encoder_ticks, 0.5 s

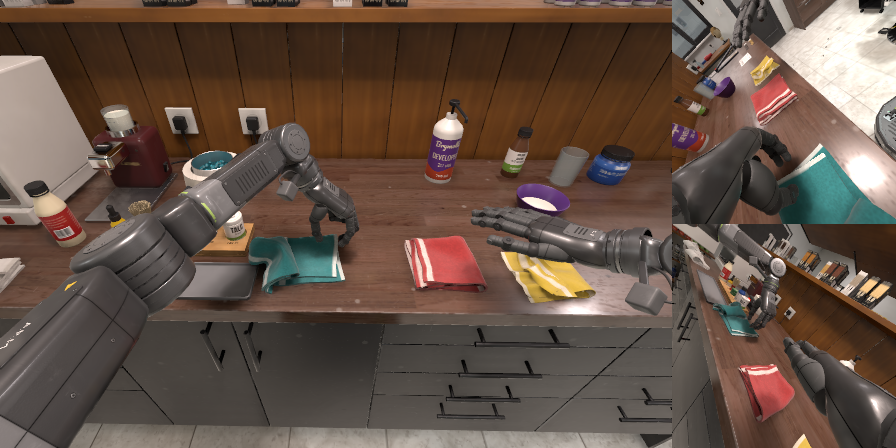R joints 69 84 -75 112 111 -29 -30, 458 -306 1033, 28 24 -93, 70 62 37, 30, tips 56 104 74, 27 143 96, 4 153 102, -17 145 97, -40 123 85. L joints 80 4 -66 38 92 -80 -61, 592 8 979, 0 12 -99, 1 99 12, 32, tips 15 -23 124, 23 -70 125, 6 -70 125, -10 -40 66, -22 -39 60. Torso joints 340. Base. Head 0 39. Camera 84 -3 1442, 77 0 -64, 0 -100 0
2836,3008,1195,3319,3309,1714,1709,30,56,104,74,27,143,96,4,153,102,-17,145,97,-40,123,85,2957,2097,1292,2484,3093,1139,1351,32,15,-23,124,23,-70,125,6,-70,125,-10,-40,66,-22,-39,60,340,0,0,2048,2047,2493

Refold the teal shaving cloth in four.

2836,3008,1195,3318,3309,1713,1709,29,56,104,74,27,143,96,5,153,102,-17,145,98,-40,123,86,2942,2092,1292,2469,3084,1157,1340,32,15,-23,125,24,-71,125,6,-71,125,-10,-40,66,-21,-39,59,340,0,0,2048,2048,2491
